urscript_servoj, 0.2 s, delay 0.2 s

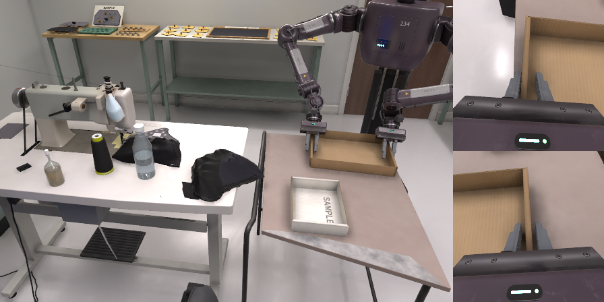R joints 73 48 -119 99 -3 -29 -86, 554 -145 723, 64 28 -72, 40 -92 0, 24. L joints 61 30 -106 107 -80 -76 18, 430 148 725, 65 24 -72, 37 -93 2, 24. Torso joints 677. Base. Camera 1808 283 1528, -69 -48 -54, -57 82 0
servoj([1.2717, 0.8433, -2.0789, 1.7247, -0.0451, -0.4982, -1.4926]) # right
rq_move(199) # right
servoj([1.0689, 0.5165, -1.8451, 1.8660, -1.4030, -1.3218, 0.3125]) # left
rq_move(198) # left
set_torso([0.677])
set_base([0.000, 0.000, 0.0000])

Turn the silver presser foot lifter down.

servoj([1.3401, 0.9266, -2.0660, 1.8485, -0.0621, -0.5273, -1.5077]) # right
servoj([0.5483, 0.6335, -1.1694, 1.9891, -1.3833, -1.6461, -0.2086]) # left
rq_move(199) # left
set_base([0.000, 0.000, -0.0009])
